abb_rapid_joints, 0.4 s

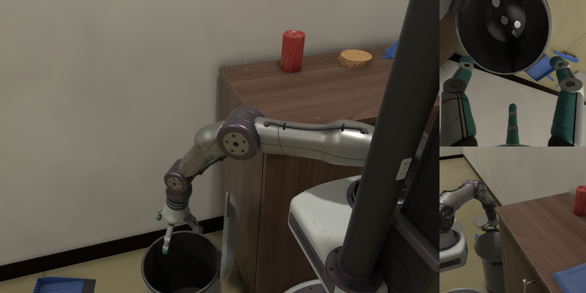R joints -52 86 58 25 -38, 366 395 487, 12 15 -98, -1 99 15, 118, tips 0 -67 124, 55 32 124, -57 33 124. Torso joints 435. Camera -349 445 1297, 78 -21 -59, -27 -96 -2
MoveAbsJ [-52.2,86.0,58.0,24.8,-37.9], vmax, fine, tool0;
g_MoveTo 117.8;
Set_thumb [0.0,-66.9,123.8];
Set_index [55.5,32.0,123.9];
Set_middle [-56.9,32.9,123.9];
Set_torso [434.5];

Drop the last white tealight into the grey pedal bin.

MoveAbsJ [-52.2,71.0,66.4,37.2,-37.9], vmax, fine, tool0;
g_MoveTo 119.3;
Set_thumb [0.0,-68.4,123.6];
Set_index [59.7,34.0,123.3];
Set_middle [-58.8,34.0,123.5];
